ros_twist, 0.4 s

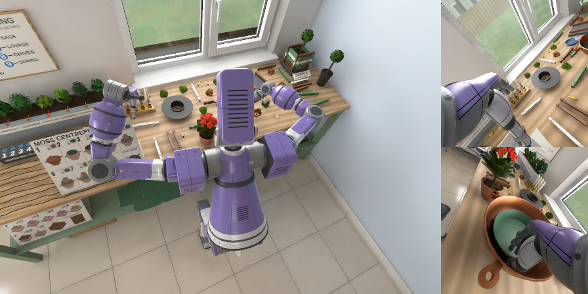R 503 -241 883, -4 -10 -99, 34 93 -11, 15, tips 15 31 125, 24 61 126, 6 61 125, -10 40 66. L 423 370 1135, 0 0 -100, -99 15 0, 96, tips 15 12 123, 21 -106 124, 4 -106 125, -13 -107 122. Base. Camera -343 237 1947, 50 -20 -84, -24 -97 9

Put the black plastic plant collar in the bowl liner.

right_twist: {linear: {x: 0.000, y: 0.000, z: 0.063}, angular: {x: 0.00, y: 0.00, z: 0.00}}
right_gripper: {position: 0.015}
right_thumb: {thumb_x: 0.000, thumb_y: 0.000, thumb_z: 0.000}
right_index: {index_x: 0.000, index_y: 0.000, index_z: 0.000}
right_middle: {middle_x: 0.000, middle_y: 0.000, middle_z: 0.000}
right_ring: {ring_x: 0.000, ring_y: 0.000, ring_z: 0.000}
left_twist: {linear: {x: 0.000, y: 0.000, z: 0.000}, angular: {x: 0.00, y: 0.00, z: 0.00}}
left_gripper: {position: 0.096}
left_thumb: {thumb_x: 0.000, thumb_y: 0.000, thumb_z: 0.000}
left_index: {index_x: 0.000, index_y: 0.000, index_z: 0.000}
left_middle: {middle_x: 0.000, middle_y: 0.000, middle_z: 0.000}
left_ring: {ring_x: 0.000, ring_y: 0.000, ring_z: 0.000}
cmd_vel: {linear: {x: 0.000, y: 0.000}, angular: {z: 0.000}}
